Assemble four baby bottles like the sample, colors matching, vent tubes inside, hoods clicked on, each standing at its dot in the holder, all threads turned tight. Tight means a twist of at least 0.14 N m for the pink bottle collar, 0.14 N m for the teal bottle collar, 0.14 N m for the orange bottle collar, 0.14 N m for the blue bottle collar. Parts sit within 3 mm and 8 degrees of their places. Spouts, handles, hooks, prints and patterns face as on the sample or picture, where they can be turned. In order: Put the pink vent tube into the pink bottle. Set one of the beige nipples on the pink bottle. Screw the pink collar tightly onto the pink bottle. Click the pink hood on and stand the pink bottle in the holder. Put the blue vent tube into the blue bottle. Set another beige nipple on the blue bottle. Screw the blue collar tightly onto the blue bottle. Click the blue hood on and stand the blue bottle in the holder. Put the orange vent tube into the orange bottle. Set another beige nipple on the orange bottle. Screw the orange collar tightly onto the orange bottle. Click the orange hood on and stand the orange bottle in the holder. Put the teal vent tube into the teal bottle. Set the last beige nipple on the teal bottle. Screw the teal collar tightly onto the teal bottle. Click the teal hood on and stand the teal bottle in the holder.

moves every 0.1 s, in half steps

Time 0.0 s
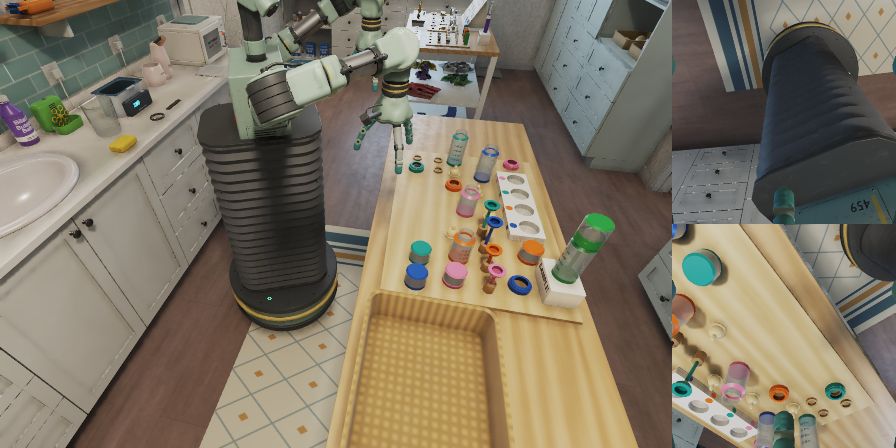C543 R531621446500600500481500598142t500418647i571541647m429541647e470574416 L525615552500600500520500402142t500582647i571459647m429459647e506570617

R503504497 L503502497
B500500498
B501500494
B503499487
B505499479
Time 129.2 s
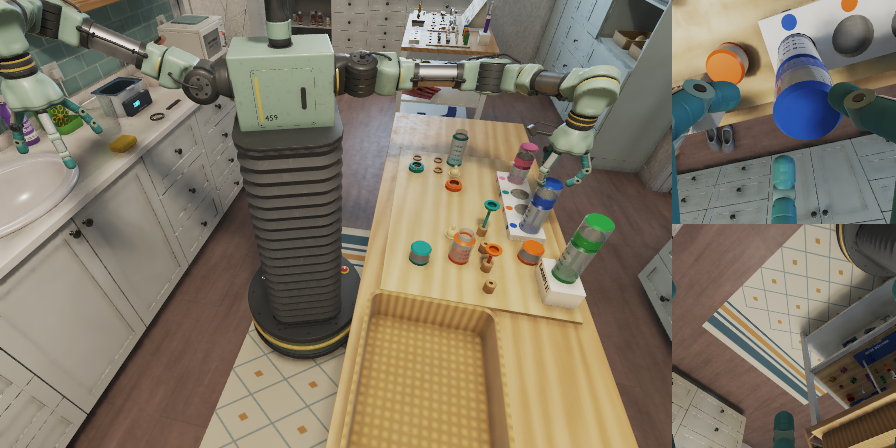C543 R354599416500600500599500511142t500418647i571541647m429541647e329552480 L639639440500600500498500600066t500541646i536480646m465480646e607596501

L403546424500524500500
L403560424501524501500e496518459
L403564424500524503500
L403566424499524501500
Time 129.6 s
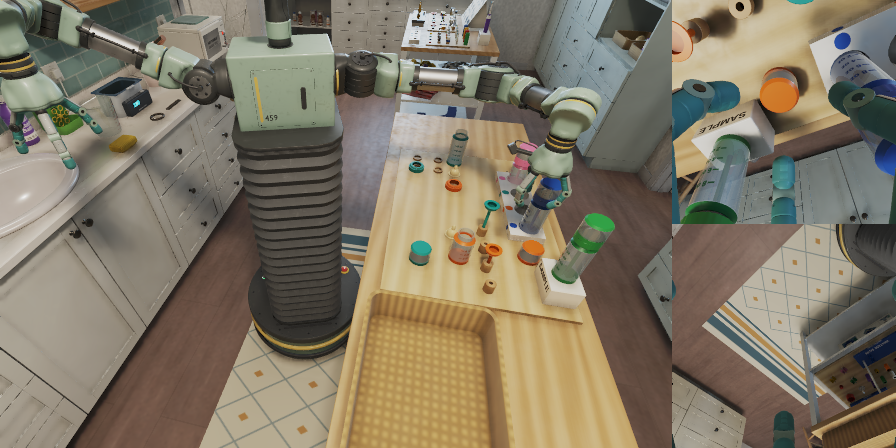C543 R354599415500600500599500511142t500418647i571541647m429541647e329552480 L624647427500600501512499599067t500541647i536480646m464479647e607599494

L405568425499524501500
L407572428500524500500
L413572431500522500500
L430572446500520500500
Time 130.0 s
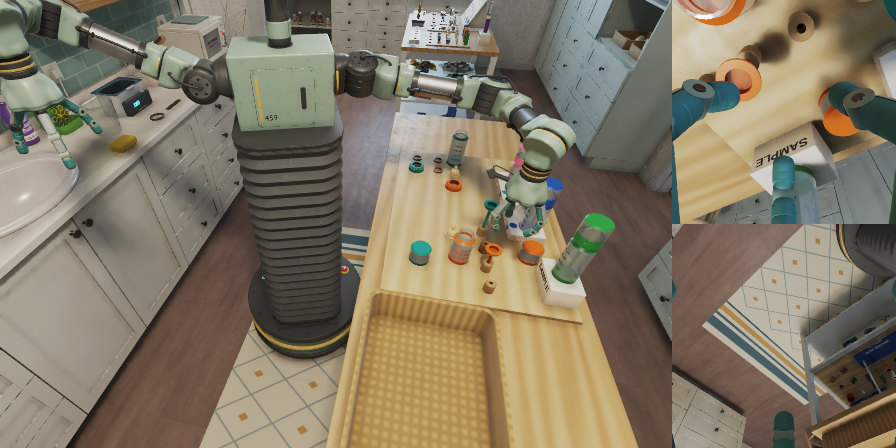C543 R354599415500600500599500511142t500418647i571541647m429541647e329552480 L609658415500600501525499597067t500541647i536480646m464479647e604605484

L451564461499516501500
L473544481
L489524494
L497508500
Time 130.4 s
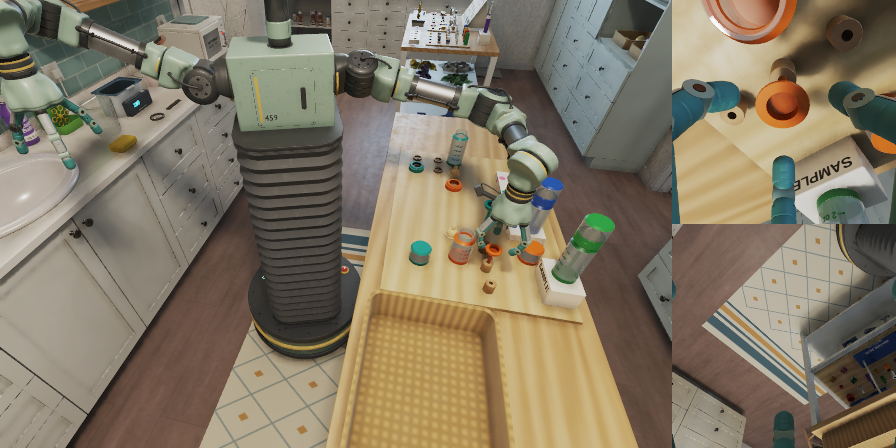C543 R354599415500600500599500511142t500418647i571541647m429541647e329552480 L602666410500600500532500595067t500541647i536480646m464479647e603609480

hold
hold
L500514503t500496500i497502500m504502500
L500526503i496502500m504503499
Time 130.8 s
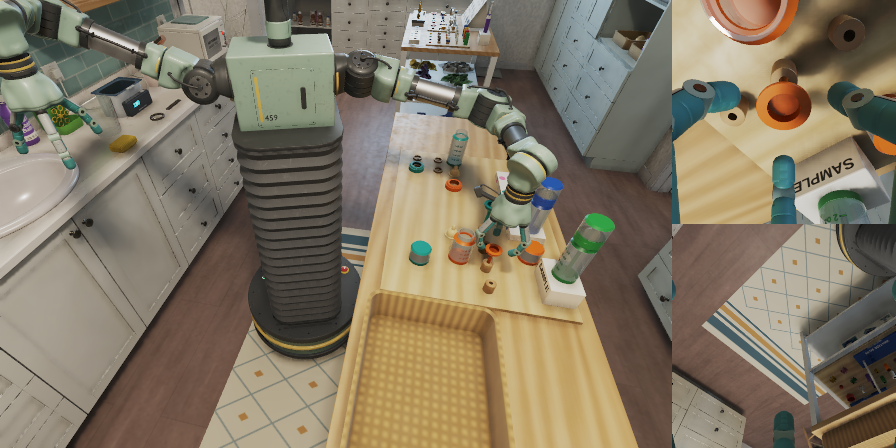C543 R354599415500600500599500511142t500418647i571541647m429541647e329552480 L602668409500600500532500595064t500540647i535480646m465480647e603609480

L500534503i498501500m503502500
L500532503t500497499i496502499m504503499
Lt500499500i499500500m501500500
L499512501
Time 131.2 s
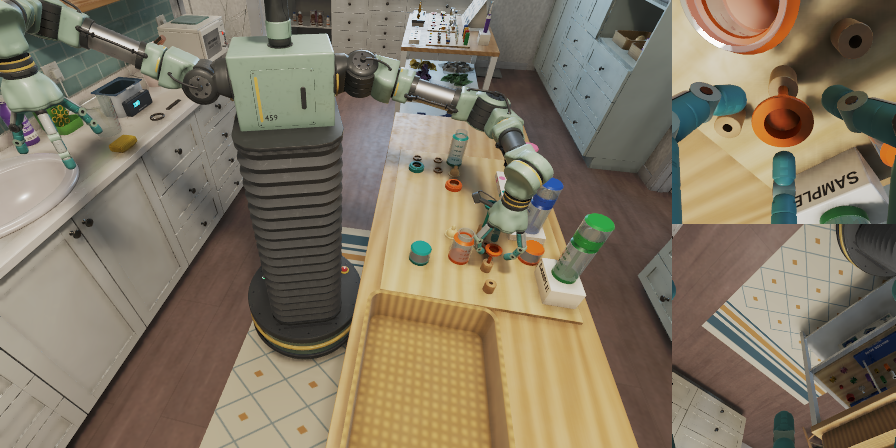C543 R354599415500600500599500511142t500418647i571541647m429541647e329552480 L602672410500600500532500595057t500537646i532482646m469482646e602611480

Lt500501500m499499500
hold
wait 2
Lt500492500i493504500m507504500
Lt500489500i490506500m510506500
